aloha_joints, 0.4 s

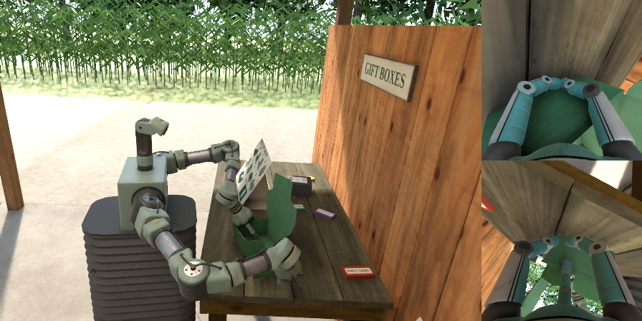R joints 71 68 -62 84 136 -88 -121, 542 -377 71, 28 55 -79, -93 37 -7, 35, tips 0 -14 147, 12 7 147, -35 33 152. L joints 102 8 -113 118 -152 94 124, 495 -16 15, 57 -2 -82, 68 57 46, 5, tips 0 5 146, 7 -5 143, -17 -8 143. Torso joints 253. Base. Camera 167 -1367 904, 17 92 -36, 99 -16 5
[1.776, 0.146, -1.965, 2.053, -2.652, 1.645, 2.159, 0.04, 0.000, 0.005, 0.146, 0.007, -0.005, 0.143, -0.017, -0.008, 0.143, 1.241, 1.181, -1.085, 1.473, 2.380, -1.545, -2.117, 0.25, 0.000, -0.014, 0.147, 0.012, 0.007, 0.147, -0.035, 0.033, 0.152, 0.253, 0.000, 0.000, 0.000]

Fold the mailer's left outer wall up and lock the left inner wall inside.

[1.772, 0.115, -1.982, 2.026, -2.654, 1.666, 2.166, 0.00, 0.000, -0.004, 0.141, 0.004, -0.003, 0.141, -0.012, -0.007, 0.142, 1.302, 1.197, -1.072, 1.396, 2.454, -1.671, -2.117, 0.12, 0.000, -0.014, 0.147, 0.012, 0.007, 0.147, -0.015, 0.010, 0.148, 0.253, 0.000, 0.000, 0.000]
